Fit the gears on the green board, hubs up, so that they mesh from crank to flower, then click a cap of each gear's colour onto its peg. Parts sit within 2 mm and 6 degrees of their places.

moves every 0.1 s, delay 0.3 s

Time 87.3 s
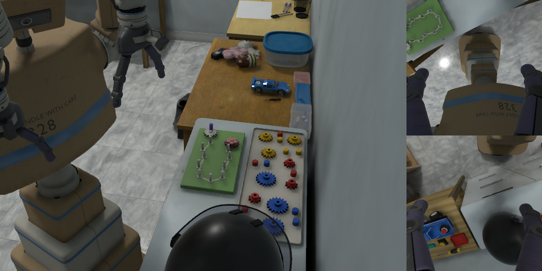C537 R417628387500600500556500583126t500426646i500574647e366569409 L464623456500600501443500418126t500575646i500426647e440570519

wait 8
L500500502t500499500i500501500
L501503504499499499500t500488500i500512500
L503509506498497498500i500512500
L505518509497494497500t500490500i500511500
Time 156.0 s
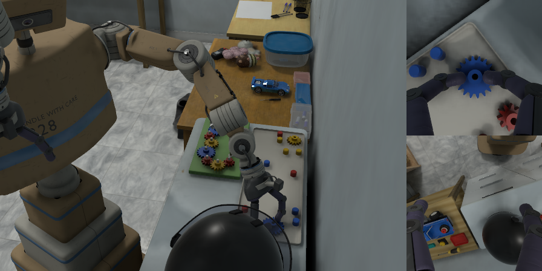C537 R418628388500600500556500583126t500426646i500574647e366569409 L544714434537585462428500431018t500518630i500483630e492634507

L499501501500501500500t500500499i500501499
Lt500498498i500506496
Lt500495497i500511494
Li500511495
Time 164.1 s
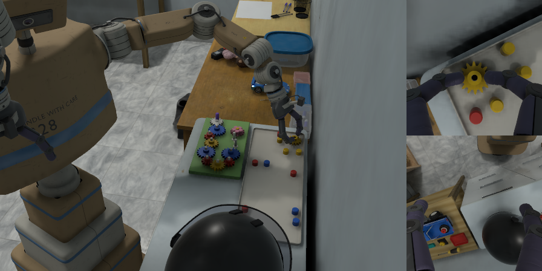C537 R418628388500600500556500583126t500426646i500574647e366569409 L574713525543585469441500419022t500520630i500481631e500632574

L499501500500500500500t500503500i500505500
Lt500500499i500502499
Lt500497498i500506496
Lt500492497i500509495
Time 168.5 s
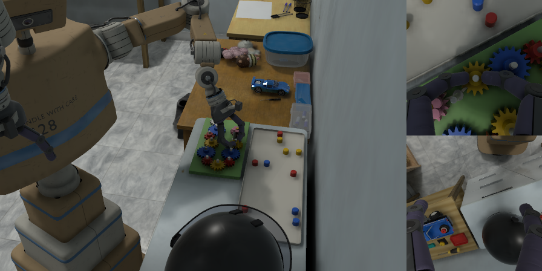C537 R418628388500600500556500583126t500426646i500574647e367569410 L526711516542585468439501421014t500517630i500487631e492631589

Lt500497499i500505497
Lt500499500i500502499
L499498500t500501500i500499500
Lt500503500i500497500
Lt500505500i500495500
L499496500t500508500i500490500
L498494499t500508500i500492500
L498487494t500503501i500495500
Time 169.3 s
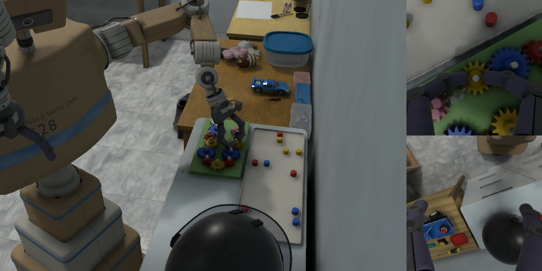C537 R418628388500600500556500583126t500426646i500574647e367569410 L526711516542585468439500421019t500520630i500484631e492631589

L499478486500502499500t500499501
L499472472500504500500t500497500
L498470458500506500500
L498477448500507500500
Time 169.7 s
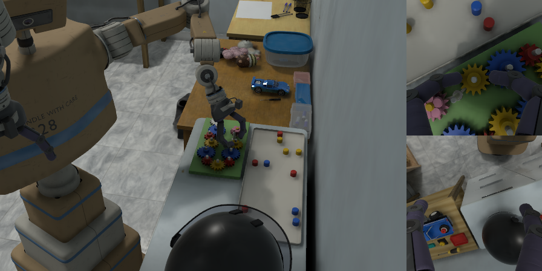C537 R418628388500600500556500583126t500426646i500574647e367569410 L526706513542585467438501422033t500526630i500476631e492629587

L498487442500508500500
L498495440499509500500
L498497440499509500500
L499499440499509499500
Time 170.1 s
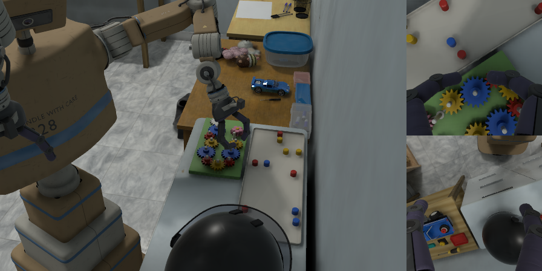C537 R418628388500600500556500583126t500426646i500574647e367569410 L526698493538585464430501428031t500524630i500476631e499621570

L499501441499508499500
L498508440499508500500
L498515441499509500500
L499521444500509499500
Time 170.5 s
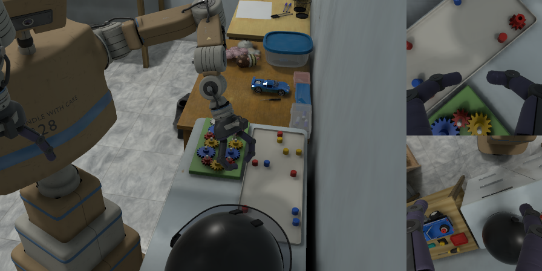C537 R418628388500600500556500583126t500426646i500574647e366569410 L526698471534585459423500436031t500524630i500476631e502619553

L499524449499508499500
L499521461499506499500
L500514475
L501506489499501499500
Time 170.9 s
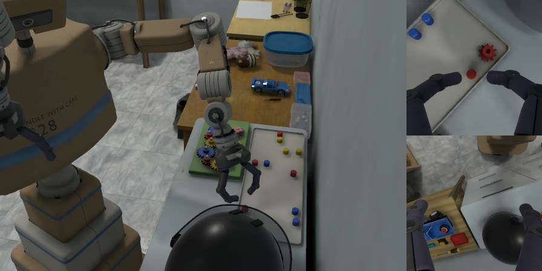C537 R418628388500600500556500583126t500426646i500574647e366569410 L525705446528585456416500446031t500524630i500476631e502624531

hold
hold
hold
hold
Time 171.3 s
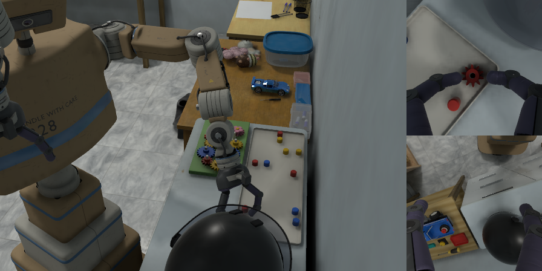C537 R417628388500600500556500583126t500426646i500574647e366569410 L525710436527585454413500450031t500524630i500476631e499630519

hold
hold
L500499502
hold
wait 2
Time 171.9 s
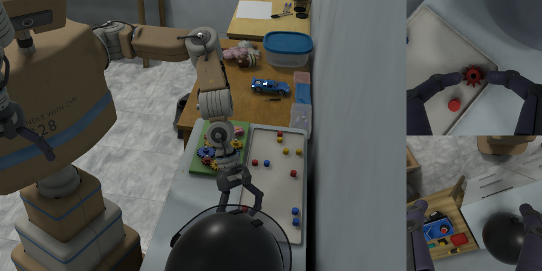C537 R417628388500600500556500583126t500426646i500574647e366569410 L526710436527584454414500450031t500524630i500476631e499630520

L500503501t500496500i500505500
L501508501501498500500
L501508501i500505500
L500504500t500497500i500505500
L499502500500499500500i500505500
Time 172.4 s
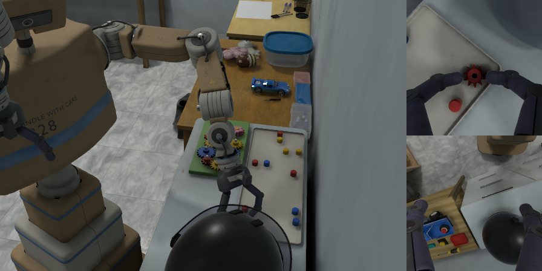C537 R417628388500600500556500583126t500426646i500574647e366569410 L526712437527585454414500449025t500521630i500480631e499631519

Lt500497500i500505500
L499501501t500497501i500505500
Lt500497501i500500499
Lt500500499i500505497
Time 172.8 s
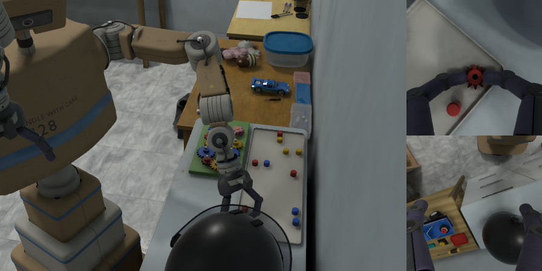C537 R417628388500600500556500583126t500426646i500574647e366569410 L526714436528585455415500448016t500518629i500485631e499632518

Lt500497498i500510495
Lt500495497i500514493
hold
L499499501t500494498
